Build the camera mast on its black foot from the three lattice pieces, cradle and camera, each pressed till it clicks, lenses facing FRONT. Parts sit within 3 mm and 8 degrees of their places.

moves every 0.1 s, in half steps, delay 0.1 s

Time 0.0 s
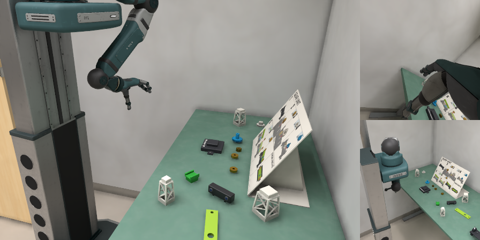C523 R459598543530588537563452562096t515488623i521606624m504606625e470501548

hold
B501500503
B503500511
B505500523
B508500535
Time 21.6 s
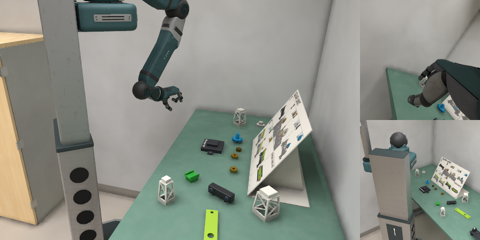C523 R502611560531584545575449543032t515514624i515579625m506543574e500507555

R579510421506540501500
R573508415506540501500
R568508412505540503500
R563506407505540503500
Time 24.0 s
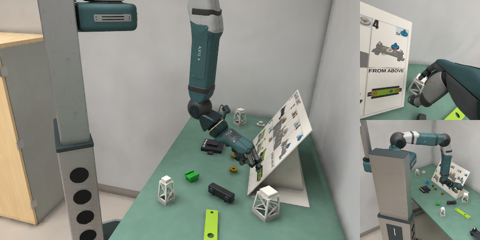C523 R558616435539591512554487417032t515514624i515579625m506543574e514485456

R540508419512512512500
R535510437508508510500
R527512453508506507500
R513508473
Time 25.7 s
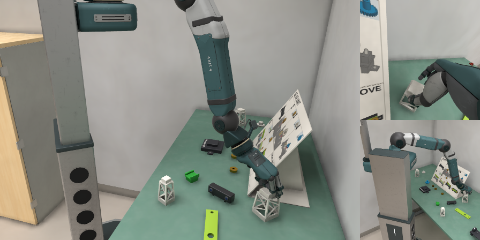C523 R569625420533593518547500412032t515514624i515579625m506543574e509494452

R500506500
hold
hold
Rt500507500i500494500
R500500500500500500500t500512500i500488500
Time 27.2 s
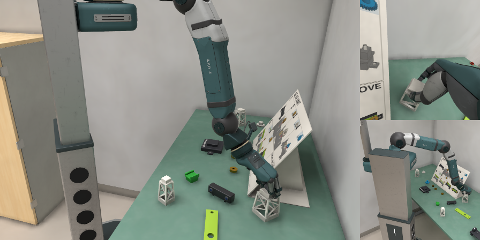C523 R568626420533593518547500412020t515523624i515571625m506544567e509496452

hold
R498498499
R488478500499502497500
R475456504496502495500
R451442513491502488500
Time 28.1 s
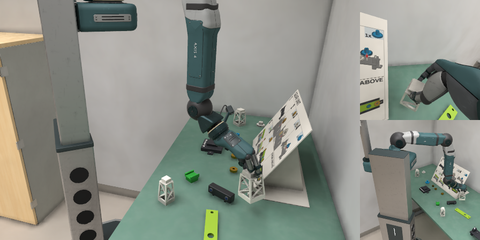C523 R553611426545589508544486412020t515523624i515571625m506544565e510482449

R454474605487486483500t501512497i502488497
R473484617490480485500t501513497
R488492620494476487500m500500499
R498498622496474491500
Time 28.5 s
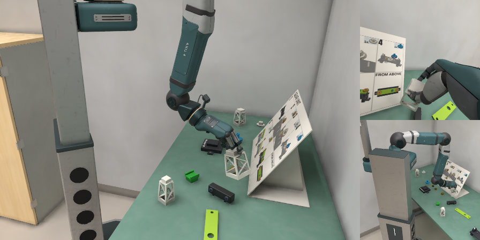C523 R545605447554584506551473418019t515523624i516570625m506545563e514483455

R503502622499472495500
R505504621501470498500
R505508621501468503500
R505510621502468508500
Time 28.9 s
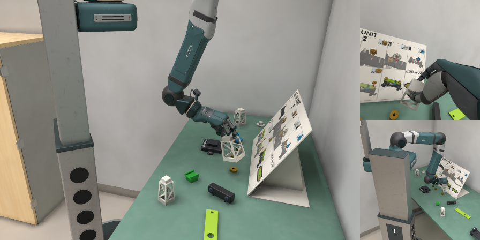C523 R545606472554583515565471430019t515523624i516570625m506545563e520487470

R504510620503468511500
R499510620503468515500
R497512621502468520500
R492514616503468523500
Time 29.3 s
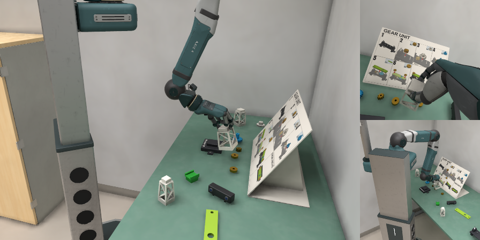C523 R545608496541587527582478447019t515523624i516570625m506545563e525487488

R488518611502470524500
R486520599500472523500
R486522582500476521500
R489522558497482517500
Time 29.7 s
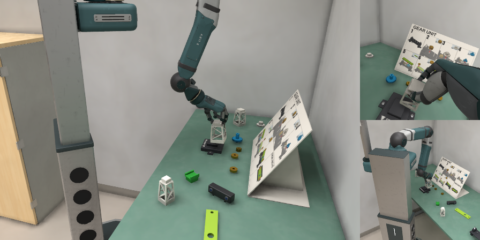C523 R542613517520592534593493465019t515524624i516570625m506545563e527482506

R491522539499488513500
R495516520
hold
Rt502511498i501490498
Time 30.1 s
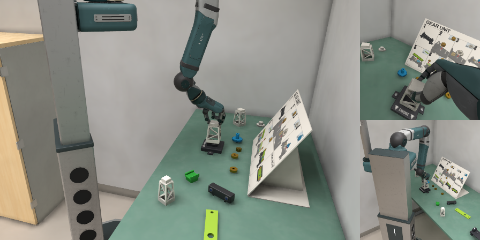C523 R541617524511593534596500471019t515524624i516570625m506545563e526483513

Rt502506499i500494499
Rt502505499i500495499m500500501
R500502500502502501500t501505499
R500506500m500499502
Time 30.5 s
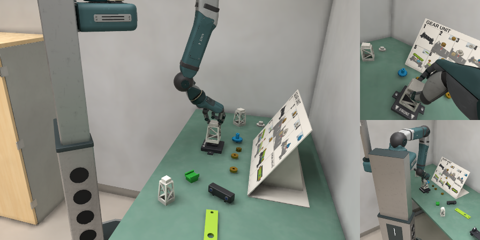C523 R541616524511593535596500471020t516523624i515571625m506545563e526483514

R500510500502502501500t500506499
R500510500
R500510500
R498510499
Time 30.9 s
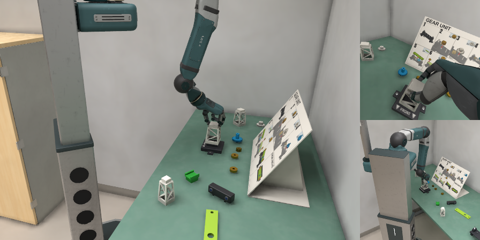C523 R541618524511593535595500470020t516523624i515571625m506544565e526484514

R498512499
R500514500
R500514500
R500512500
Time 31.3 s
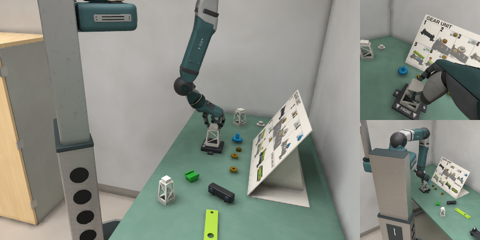C523 R541621524511593535595500470020t515523624i515571625m506544565e525487514

R498508499
Rt501507499i501493499
Rt501509499i501491499m500501499
Rt501510498i501490498
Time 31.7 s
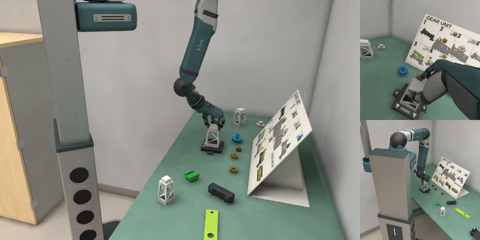C523 R541621524511593535595500470019t515523624i515571625m506544565e525488513

Rt501512498i501488498
R499502502t501513497m500500499
R499496502i501487497
R499494502
Rt501510498i501488498
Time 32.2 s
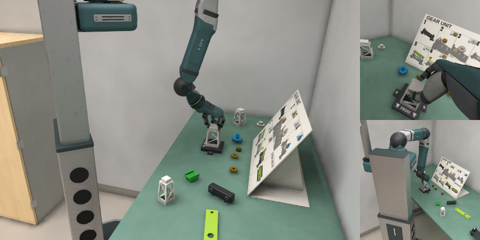C523 R541621524511593535595500470019t515524624i515571625m506545563e525487513

R500496500t502511497i502487497
Rt502512497
R500498500t502509498i502490498
Rt500503500i500497500
R500500500t500499500i500501500
Rt500497500i500504500
Rt500495500i500505500
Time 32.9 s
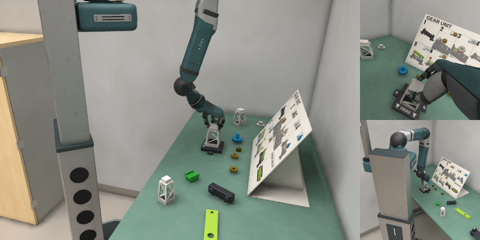C523 R541621524511593535595500470021t514523624i515572625m506545563e525487513

Rt501491500i500509500m500499505
Rt501493500i500506500m500498507
Ri500503500m500498508
Rm500500506
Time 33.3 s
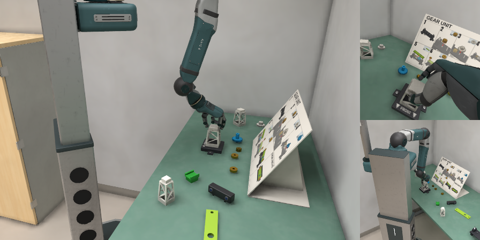C523 R541621524511593535595500470032t515515624i515580625m506544567e525487513

R502496504t500503500i500499500m500501505
R515486514499496497500t500507500i500495500m500501502
R529476529496490495500t500501500i500499500m500500501
R545478545493482491500t500505500i501494500
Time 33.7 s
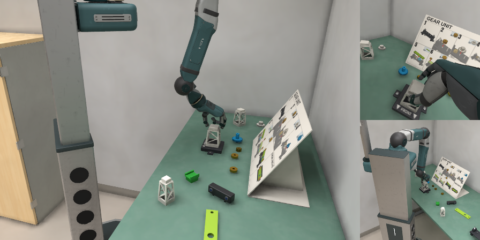C523 R543619526511593535596499472028t515518624i515577625m506544574e525484515

R558484559490476485500t500506499i501493499m500500497
R563492571490472482500t501508499i501492499m500500497
R561494578488470481500t500498500i500502500m500500501
R561494582488470481500
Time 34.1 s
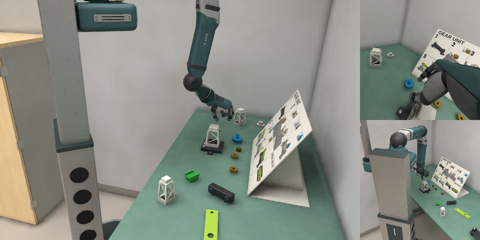C523 R553617536514594532599490487020t515523624i516571625m506544572e524483521

R561496586489470484500
R559498593486470487500
R556498595483470493500
R553498596483470497500
